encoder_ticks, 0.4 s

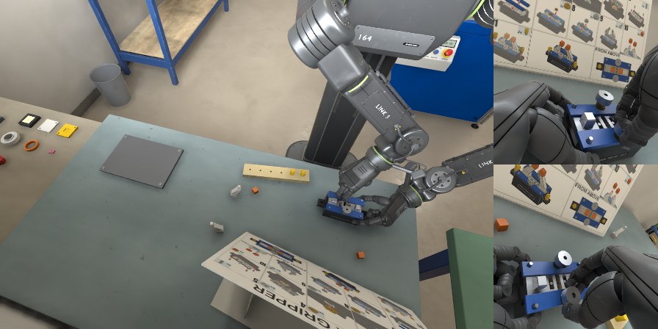R joints 98 -2 -128 92 72 -80 145, 487 -1 61, 0 1 -100, 70 -71 -1, 14, tips 10 26 104, 20 52 104, 5 53 105, -8 36 47, -18 35 43. L joints 51 44 -90 97 -17 -10 148, 510 34 29, -1 -85 -53, -100 1 0, 35, tips 13 -7 104, 13 -72 106, 5 -37 52, -8 -36 47, -19 -35 42. Torso joints 781. Base. Camera 855 -162 677, -52 -17 -84, -30 95 -1
3162,2024,596,3100,2871,1133,3703,14,10,26,104,20,52,104,5,53,105,-8,36,47,-18,35,43,2630,2550,1022,3149,1859,1933,3727,35,13,-7,104,13,-72,106,5,-37,52,-8,-36,47,-19,-35,42,781,0,0,2048

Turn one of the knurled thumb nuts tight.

3173,1992,578,3058,2943,1126,3736,0,17,39,100,19,48,103,5,46,102,-8,37,47,-18,35,43,2629,2551,1023,3150,1859,1932,3727,20,14,-29,101,15,-50,103,5,-37,52,-8,-36,47,-18,-35,43,781,0,0,2048
